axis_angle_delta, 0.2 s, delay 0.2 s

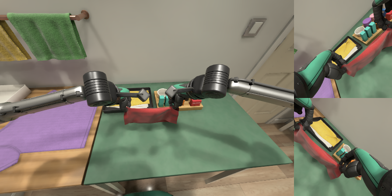R 442 -154 935, -1 1 -100, 98 18 -1, 0, tips 16 43 122, 23 57 125, 5 54 123, -10 43 56, -22 42 51. L 444 52 929, 0 0 -100, -99 17 0, 0, tips 16 -44 122, 24 -57 125, 6 -54 124, -10 -43 56, -22 -42 51. Base. Head -5 36. Camera 151 -8 1279, 71 -7 -70, -9 -100 1

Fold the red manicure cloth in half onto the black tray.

right position: 0.5 4.8 0.4; rotation: 0.06 -0.60 0.80 0.1; thumb: 0.3 2.2 -1.1; index: -0.1 -1.2 -0.5; middle: 0.0 -0.8 -0.4; ring: 0.0 0.0 0.0; little: 0.1 -0.1 0.1
left position: 0.6 4.8 0.3; rotation: 0.59 0.81 -0.01 0.2; thumb: 0.3 -2.1 -1.0; index: -0.3 1.3 -0.5; middle: 0.0 1.0 -0.5; ring: 0.0 0.0 0.0; little: 0.0 0.0 0.0
head: 0.0 -0.1
